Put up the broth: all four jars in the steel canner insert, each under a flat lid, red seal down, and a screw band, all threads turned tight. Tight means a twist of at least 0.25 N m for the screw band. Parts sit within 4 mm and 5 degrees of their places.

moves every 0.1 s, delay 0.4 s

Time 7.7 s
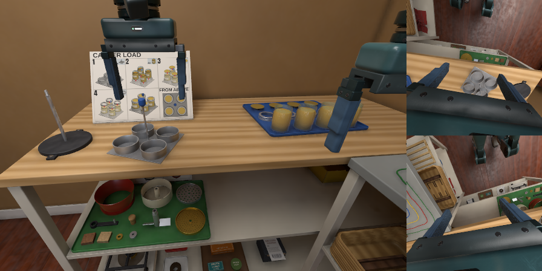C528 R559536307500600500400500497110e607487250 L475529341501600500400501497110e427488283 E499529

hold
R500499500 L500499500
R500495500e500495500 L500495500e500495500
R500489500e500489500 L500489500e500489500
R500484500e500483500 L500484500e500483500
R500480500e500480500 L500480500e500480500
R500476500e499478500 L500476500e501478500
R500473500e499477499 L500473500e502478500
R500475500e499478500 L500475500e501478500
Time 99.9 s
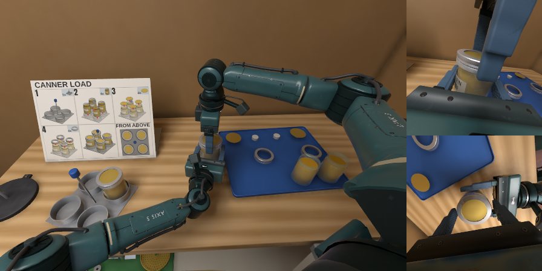C540 R504599360500600500497500400081e575549334 L507609368522500598598500478067e437585272 E473540

R500500500500500500460
R500500500500500500460
R500500500500500500490
R500500500500500500490
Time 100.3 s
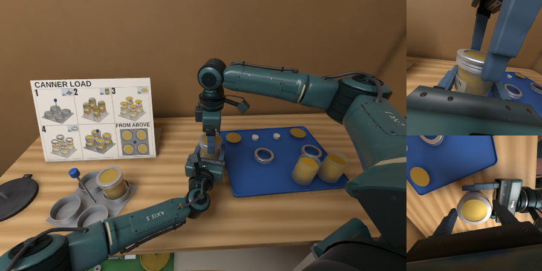C540 R504599360500600500498500400076e575548334 L507609368522500598598500478067e437585272 E473540

R500500500500500500490
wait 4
R500500499500521500500
R500500499500543500500
R500500500500552500500
R500500500500552500500e500500500
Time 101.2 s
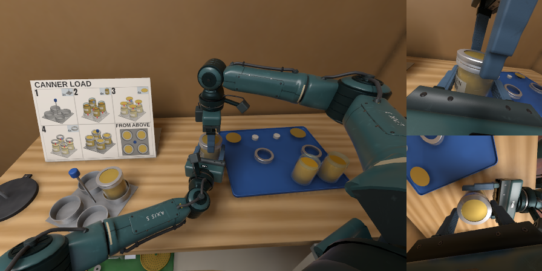C540 R504599360500600500498500400072e575548334 L507609368522500598598500478067e437585272 E473540

R500500500501552500500
R500500500501552500500
R500500500500552500500e500500500
R500500500500552500500
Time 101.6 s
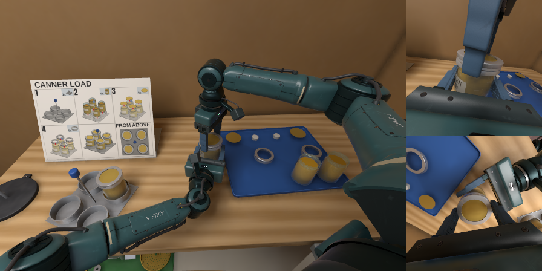C540 R504599360500600499436500423072e575549334 L507609368522500598598500478067e437585272 E473540

R500500500501552500500
R500500500501552500500
R500500500501552500500e500500500
R500500500501548500500
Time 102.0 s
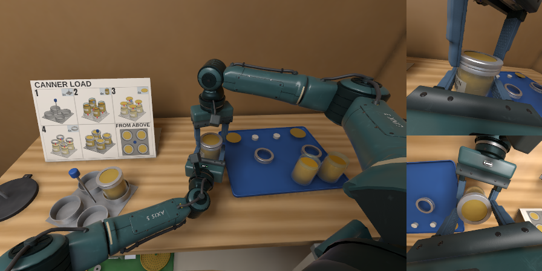C540 R504599360500600499401500489072e575549334 L507609368522500598598501478067e437585272 E473540

R500500501501531500500
R500500501
hold
R500500500501503501500
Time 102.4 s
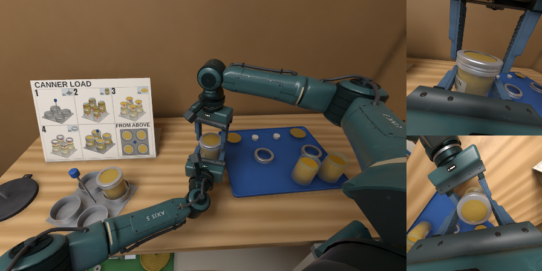C540 R504599360501600499419501559072e575549334 L507609368522499597597501478067e437585272 E473540

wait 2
L499499500499497499527
hold
R500499500
L500501500500499500500
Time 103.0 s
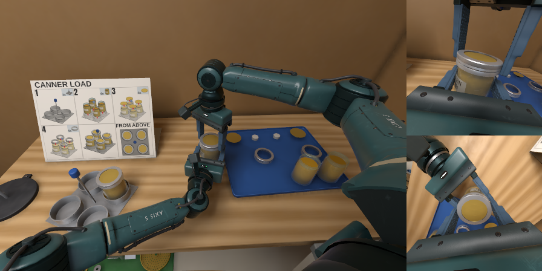C540 R504599360500600499425501566072e574550334 L507609368524500597597501476067e436585272 E473540

L500501500
R500498500
hold
hold
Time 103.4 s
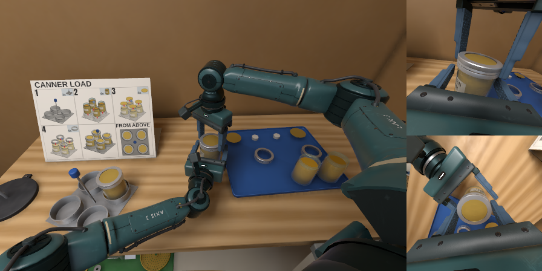C540 R504600360500600500426500568072e575550334 L507609368522500598598500478093e437585272 E473540

R500482500
R499464500
R498451500500499500500
R497448499500498500500e493478504
R487451498500496500500
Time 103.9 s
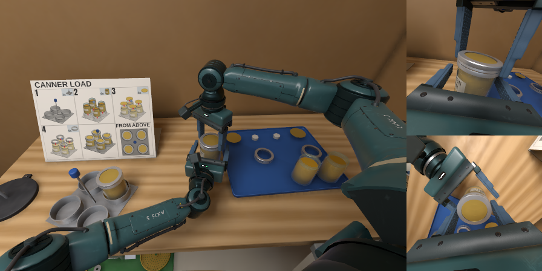C540 R504599360500600500426500567072e575549334 L507609368522500598598500478094e437585272 E473540

R474459495500495500500e475476507
R460474492500494500500e465478508
R451487490500493501500e460485507
R447497488500493501500
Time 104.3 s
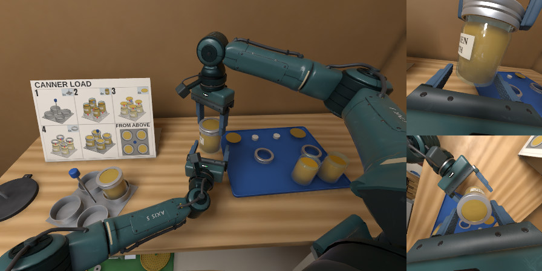C540 R503579360500600500425500566072e571541336 L507609368522500598598500478094e437585272 E473540

R447501488501493500500
R448502486501493500500
R449503484500492500500
R450502480500492501500
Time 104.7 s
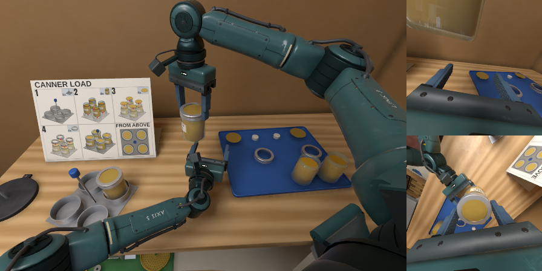C540 R486570356500600499419500558072e554534339 L507609368522500598598500478094e437585272 E473540

R451502476500492501500
R454502472500492501500e458495489
R456502468500492500500
R459501465501492500500
